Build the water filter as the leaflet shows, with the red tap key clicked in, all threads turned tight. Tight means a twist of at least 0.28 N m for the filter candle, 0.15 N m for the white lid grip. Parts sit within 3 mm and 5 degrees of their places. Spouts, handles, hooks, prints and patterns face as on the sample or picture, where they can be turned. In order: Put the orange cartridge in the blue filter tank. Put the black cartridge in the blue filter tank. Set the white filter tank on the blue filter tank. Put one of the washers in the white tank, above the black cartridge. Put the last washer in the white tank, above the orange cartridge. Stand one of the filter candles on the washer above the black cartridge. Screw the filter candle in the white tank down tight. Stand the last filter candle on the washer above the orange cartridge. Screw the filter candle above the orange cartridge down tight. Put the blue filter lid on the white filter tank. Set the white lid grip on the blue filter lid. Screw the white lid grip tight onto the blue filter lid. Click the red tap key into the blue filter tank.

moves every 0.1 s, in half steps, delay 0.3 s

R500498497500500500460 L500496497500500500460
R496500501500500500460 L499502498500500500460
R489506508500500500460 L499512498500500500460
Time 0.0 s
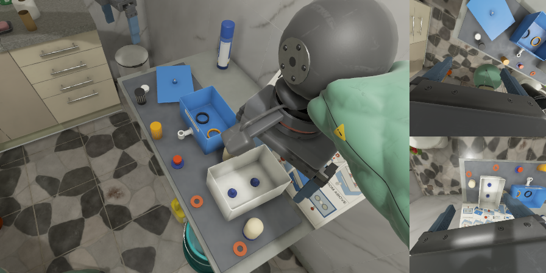C555 R532587291500600500431500572110e572551173 L454601398500600500569500428110e329564399

R477516522500502500460 L497532502500500500460
R466528538 L496552508500500500473
R452540553500504500500e501500573 L495574511
R443548564500506500500e498498588 L495588514
R436552569502508499500e495500598 L494598512e499532506
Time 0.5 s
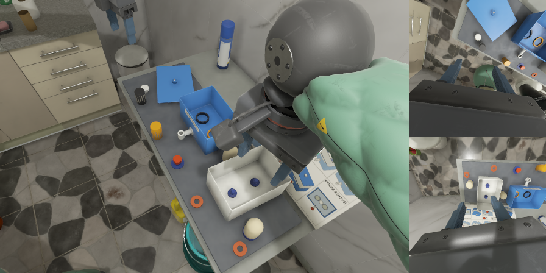C555 R530589294500600500431500573058e572550176 L454604399500600500569500428070e328566400

R435552570502508499500e493504602 L494596509e502530506
R436552569501508502500e490506601 L497586502502500499500e506530508
R436554569501510502500e485510605 L498580501e509530509
R436554569503510500500e482514605 L500566500e510524507
R436552569503510500500e478514603 L499546498
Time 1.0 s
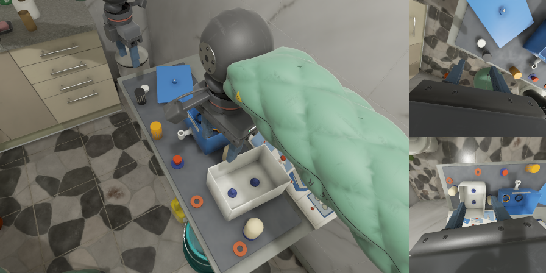C555 R515602311501600499435501576058e571549198 L453628403500600499569500428058e326574401

R436552569501510502500 L499526496
R436552569500510500500 L499512496
R437552570502510499500 L500502497
R436552572503510500500e463522602
R436552569501508502500
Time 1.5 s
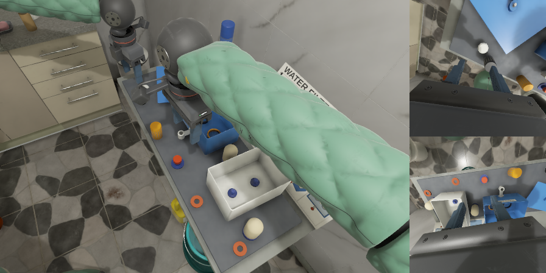C555 R497618332500600499443500582058e566551224 L452644403500600500569500428058e326579401

R436552569502508499500
R442552562502506499500
R448554555
R464550539501502502500e469532560
R481542519e483528537
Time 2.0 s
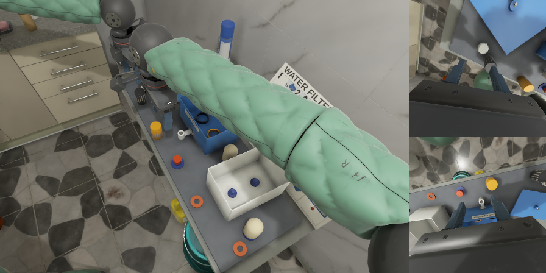C555 R481633351500600499450501587058e556556249 L452645403500600500569500428058e326579402

R494526505
R499514498
R500504497
hold
hold
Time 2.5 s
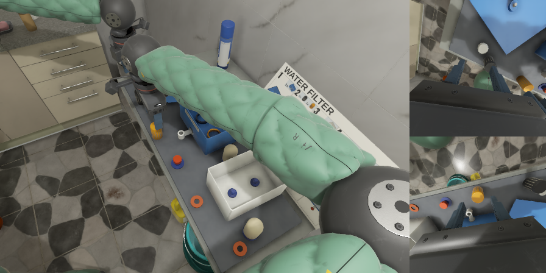C555 R474644359500600500451500587058e550561262 L452645403500600500569500428058e326579402

hold
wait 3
R499494496 L501494494
L501492494
hold
hold
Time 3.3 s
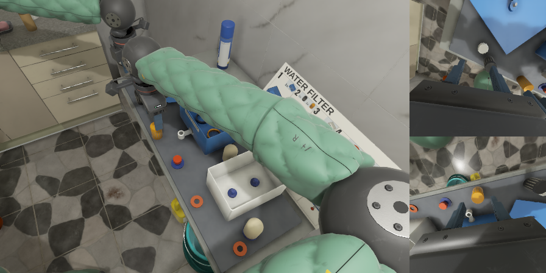C555 R474645359500600500451500587058e551562262 L452645403500600500569500428058e326579402

hold
R500506497
R500514497
R500528497
R502538499502500499500
R502542499
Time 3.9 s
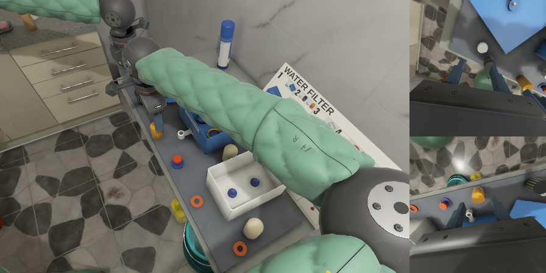C555 R474645359500600500451500587058e551562262 L452644403500600500569500428058e326579402

R500540497
R499534496
R500526497
R499516498
R499506498
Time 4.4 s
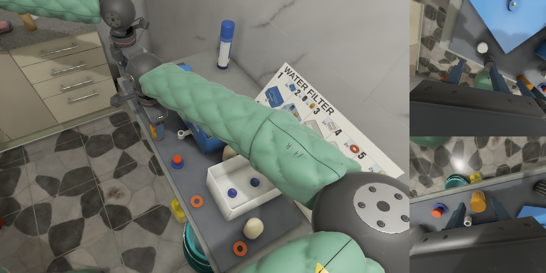C555 R475656359500600500451500587058e551568263 L453644403500600500569500428058e326579402

R499500498
hold
R500498497500500500460
R500496497500500500460
R500496497500500500460
hold
R499498498500500500464
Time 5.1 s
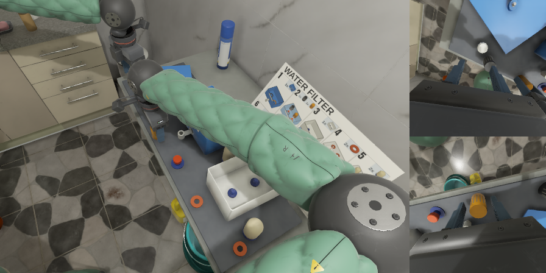C555 R474659359500600500451500587058e551570264 L452644403500600500569500428058e326579402

hold
hold
hold
hold
hold
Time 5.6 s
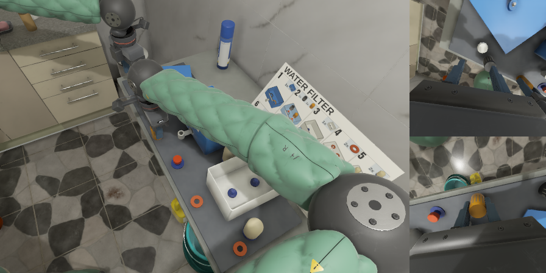C555 R475659359500600500451500587032e551570264 L452644403500600500569500428058e326579402

R500488497
R500476497
R500454497e496482498
R502434496e495468494
R519418489
R539414479
R567424476
R583444479
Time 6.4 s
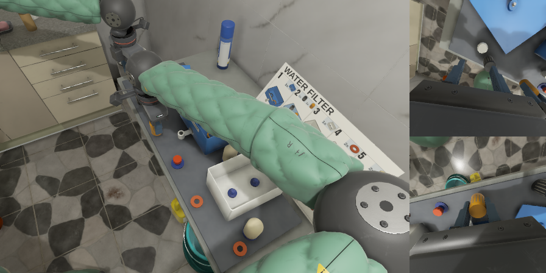C555 R475651359500600500451500587032e551565262 L453644403500600500569500428058e326579402

R595458495
R599470510e521504467 L499498498
R600480518e516510478
R601488520e514516485
R589512517e514530492
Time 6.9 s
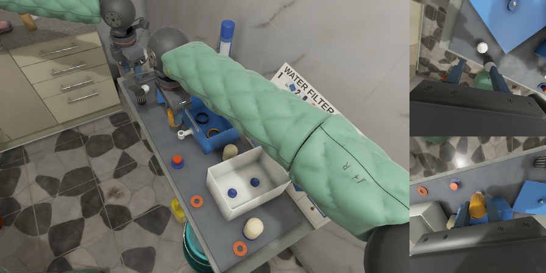C555 R492635355500600500451500587032e558559248 L453644402500600500569500428058e326579402

R571536513e511540502
R545558507e507544510
R525568504e505546514
R508558501e502538516
R502538499
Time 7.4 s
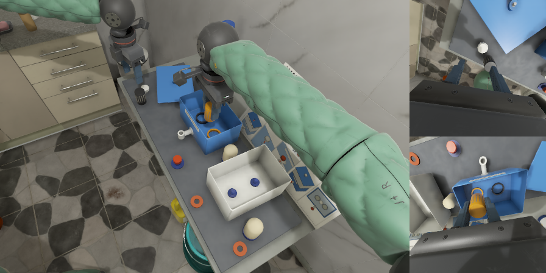C555 R516636359500600500451500587032e562563243 L452644403500600500569500428058e326579402

R499520496
R499508496
hold
hold
hold
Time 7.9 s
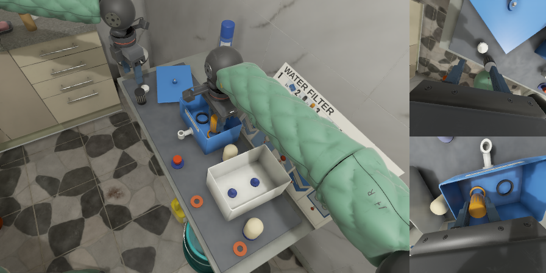C555 R519649360500600500451500587032e564569244 L452644403500600500569500428058e326579402

R500506497 L505498489
R500518497 L510500480
R500526497 L516504471
R500526497 L520508466
R499522496 L518518467500498500500
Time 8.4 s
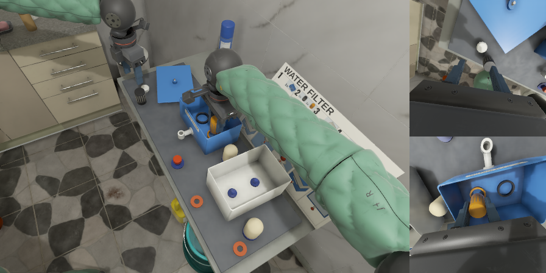C555 R519651360500600500451500587032e564570244 L453644401500600500569500428058e326579402

R498518497 L514528472
R499512498 L507538482
R499506498 L502542493e519514506
L500540497e514510505
R500498497 L500534497
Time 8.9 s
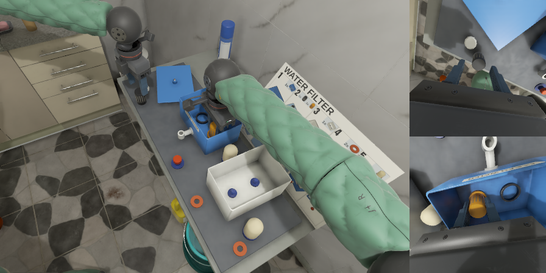C555 R519658360500600500451500587032e564574245 L457650394500600500570500429058e331580403

L499522498
L499510498
hold
L500496497
hold
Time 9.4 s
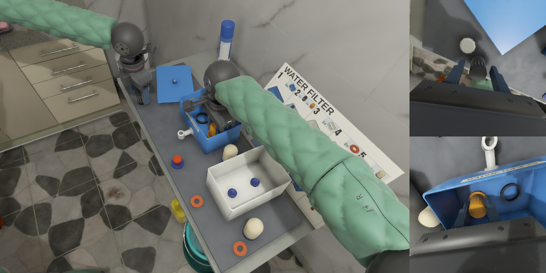C555 R519658360500600500451500587032e564574245 L457659394500600500570500429058e333583404

hold
R500498497501500502513 L500496497501500502460
L500496497501500502460
L500496497500500500460
L499496498500500500460
L499496498500500500466
hold
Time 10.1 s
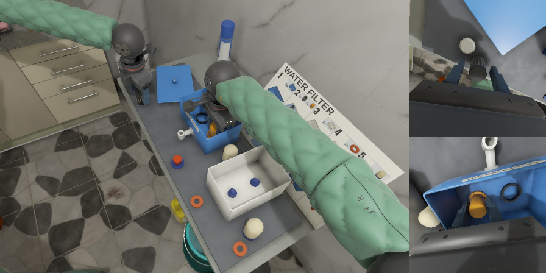C555 R519659360500600500451500587045e564575244 L457659394499600500570501429056e333583404

R499494498
R499486498 L500488497
R500472497 L500474497
R500450497 L500450497500502500500
R499426496500502500485e493470500 L502430496500506500500
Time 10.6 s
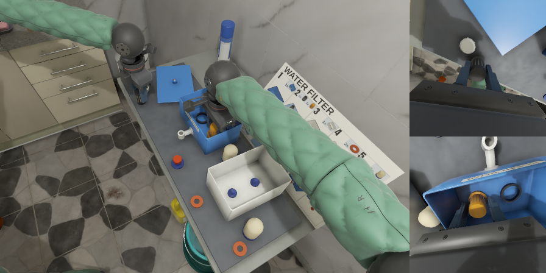C555 R519658360500600500451500587045e564575244 L457659394499600500570500429032e333583404

R498408484500504500500e494458492 L512414493500508500500e517470500
R501406467500510500500e501458477 L529408489500510500500e537464503
R503426436500536500500e512462452 L559420479500512500500e568464508
R503458409500564500500e519468434 L582448470501514502500e594472510
R503474399500586500500e520470426 L598462465501516502500e610476511
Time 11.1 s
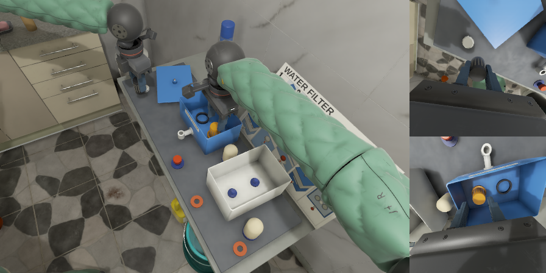C555 R519642358500600500453500588033e564567242 L459644394500600500567500426032e333579403

R502478402500598500500e517470428 L601466466500516500500e612480507
R500480408498602501500e512470432 L600470467500516497500e610482501
R500482411498602501500e509470434 L597474466500514497500e609486497
R500480406500602500500e507472428 L598484465502512499500e615492495
R501480403500598500500e508474422 L597502466500510500500e611502493
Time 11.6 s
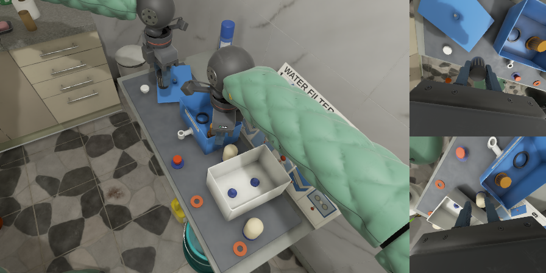C555 R519632336500600501518499598030e568556223 L481632386499600500556500417032e354570404

R502486404498580501500e506484424 L583530471e596516496
R501494413498560501500e506492431 L563552478e579528497
R499510441500532500500 L538568487e556536499
R498524470500512500500 L521570492e540536501
R499522491 L508560497
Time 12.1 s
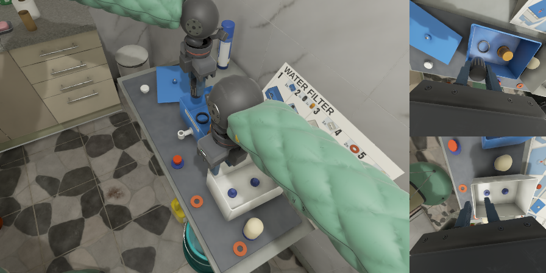C555 R520629312500600500584500554030e570547201 L505633378499600500549500413032e380567403

R498510497 L502544499
L499522498
R498498497 L498506497
L498500497
hold
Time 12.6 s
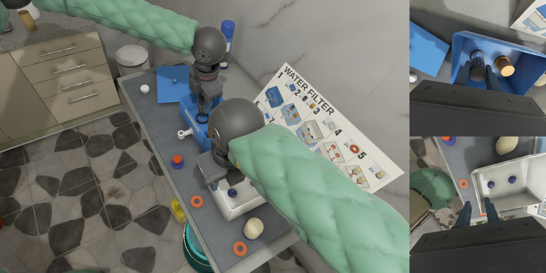C555 R520633306500600500589500545030e571548194 L510649377500600500549500413032e387574403

hold
hold
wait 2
R497498500 L497496500
R497498502
L497496500
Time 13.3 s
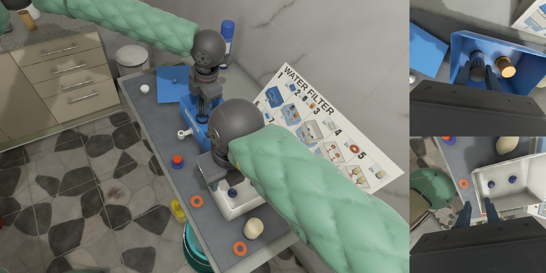C555 R520633306500600500589500545030e571548194 L510650377500600500549500413032e388575403

hold
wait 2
R499508498 L500508500
R499520498 L500518500
R499536498 L500528500502502499500
R499544498 L500526500
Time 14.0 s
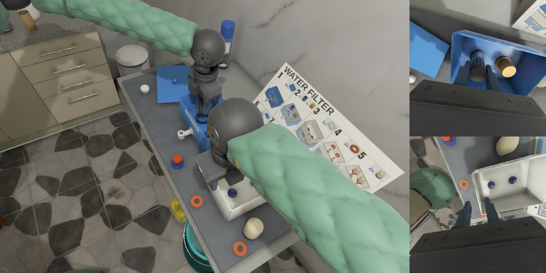C555 R519633306500600500589500545030e571548195 L510650377500600500549500413032e387575403

R499550498 L499524498
R499548498e507526522 L499518498
R499542498500500500500e504522522 L499512498
R497536500 L499504498
R499524498 L499500498
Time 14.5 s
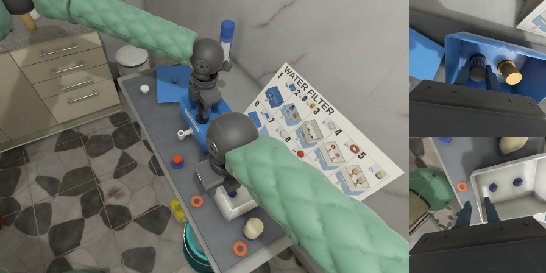C555 R519643306500600500589500545030e572553197 L510656377500600500548500413032e388579403

R499512498
hold
hold
hold
R500496500500500500470 L499500498500500500513
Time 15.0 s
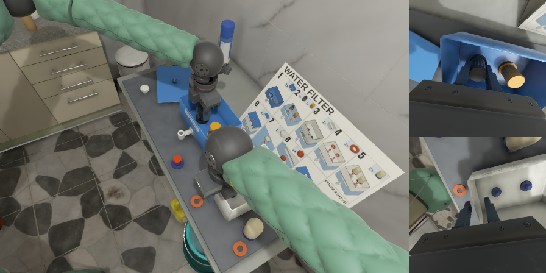C555 R519652306500600500589500545030e573556199 L510658377500600500548500413032e388580403

hold
R499498498
hold
hold
hold
R499492498 L499490498
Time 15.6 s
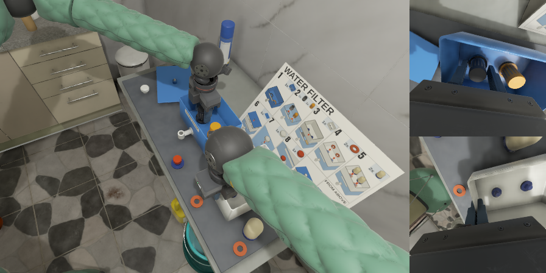C555 R519652306500600500589500545002e573556199 L510659377500600500548500412045e388580403

R499482498 L499480498e506494498
R499460498 L499460498e509482496
R499436498 L499436498
R500412503 L496414501
R500398510e485460496 L494396505
R502400530502484499500e483464517 L482408523500500500497
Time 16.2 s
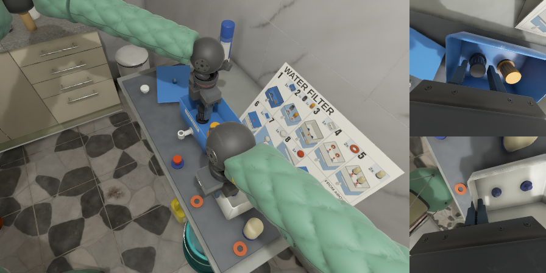C555 R519649306499600500589501545002e573555198 L510655377500600500548500413045e388577403

R505422558500458497500e488484548 L463442554
R508448579500434497500e494506569 L446480582
R507474581500414500500e495522575 L440506594
R507486574500402500500e497532571 L438516595
R508490566502400499500e498534566 L439514589
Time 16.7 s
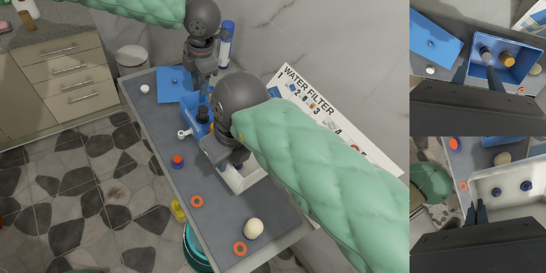C555 R520625314500600500578500562002e570546199 L505634385500600501548500412042e381569403

R507486564503400498500e497534564 L438512588
R508486566502400499500e495536568 L437514590
R509492573502406499500e491536573 L441520585
R511498579503418500500e487534577 L448524578
R509508563502444499500 L462528557
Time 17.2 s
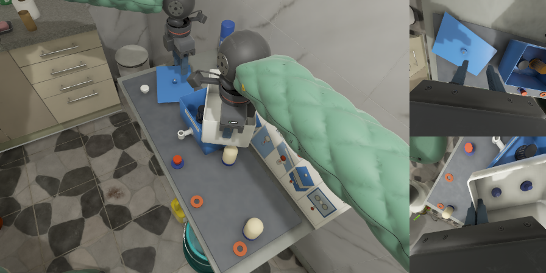C555 R523621334500600500501500600002e569551215 L489638410500600500548500412042e364573405

R506520535502474499500 L480532530
R502524513 L491526509
R501514502 L499512498
R499502498 L500502497
R499498498503500500500
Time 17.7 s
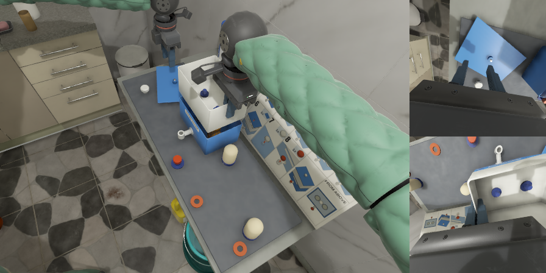C555 R525625349500600499451501587002e566558230 L479646425500600500548500412042e354578406

hold
R500496497
hold
hold
hold
R501494494 L502496496
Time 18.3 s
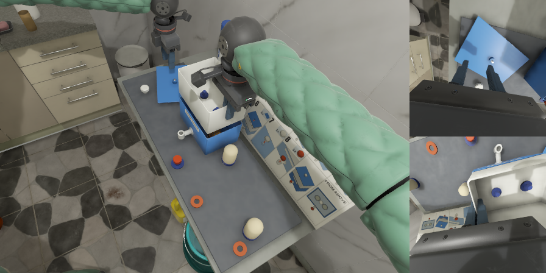C555 R525626350501600500451500587002e566559231 L479648426500600500548500413042e354580406

hold
L502496496
R500496497501500502500
hold
R500498497
R499504498
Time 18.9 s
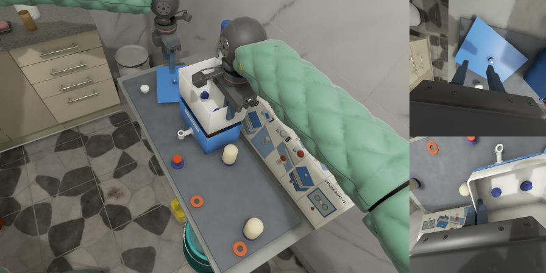C555 R525626349500600500451500587002e567559230 L479648425500600500548500413042e354580406

R499510498
R499514498
R499516498
R499514498
R499510498
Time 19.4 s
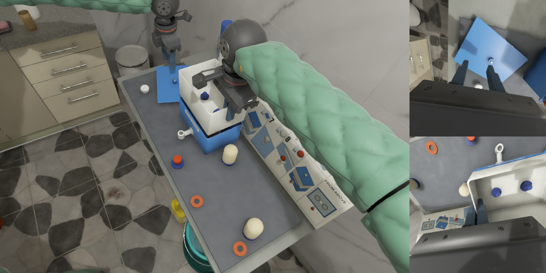C555 R525627349500600500451500587002e567560230 L479648425500600500548500412042e354580406

R500506497
R500502497
R500502497501500502500
hold
hold
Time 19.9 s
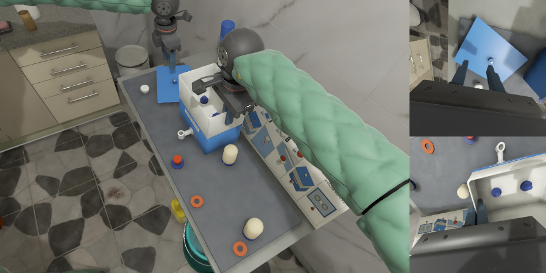C555 R525631350500600500451500587002e567562231 L479648425500600500548500412042e354580406

R500496497
hold
hold
hold
hold
hold
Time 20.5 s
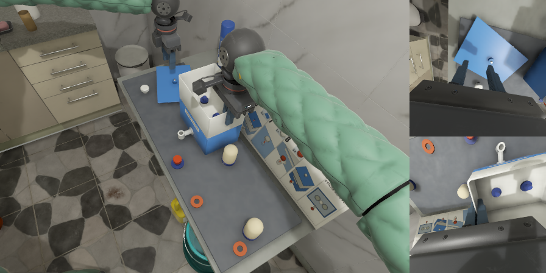C555 R525631349500600500451500587002e568562230 L479648425500600500548500412042e354580406

hold
hold
R500496497500500500520
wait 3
R498496497
R499490498
R499476498
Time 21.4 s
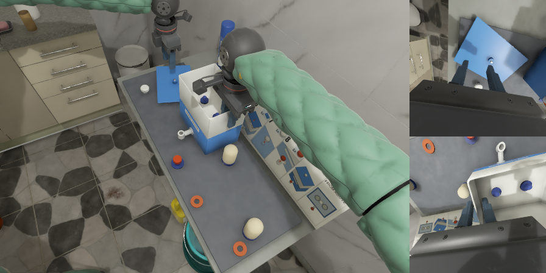C555 R525631349500600500451500587022e568562230 L479648425500600500548500412042e354580406

R499450498
R497432492500500500527
R491428474
R482438451e502474472
R471464422e510482453
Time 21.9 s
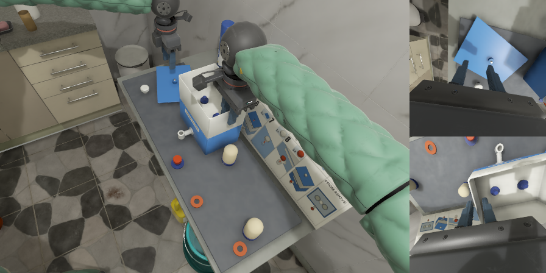C555 R525628350500600500451500587022e567560230 L479648425500600500548500412042e354580406

R462490404e518496443
R457504393e521506437
R458512395e518508440
R460526398e518514443
R463540406e518522450
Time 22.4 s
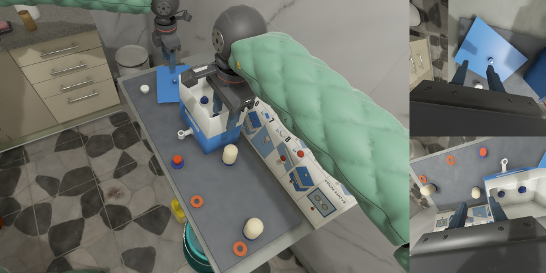C555 R519615335500600500451500587049e569554218 L479648425500600500548500412042e354580406

R470556425e518532464
R478570442e516540481
R484582462e513546498
R491584477e514546505
R496586488e511550515
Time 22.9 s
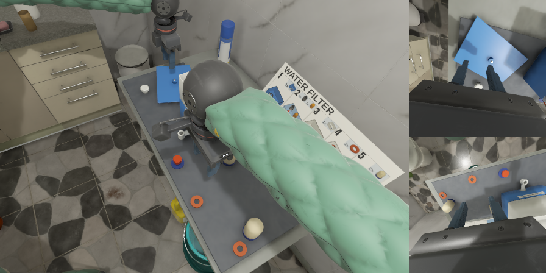C555 R509623311500600500451500587049e573556203 L479648425500600500548500413042e354580406

R498582494e510548517
R498568497
R500546497
R500524497
R499510498
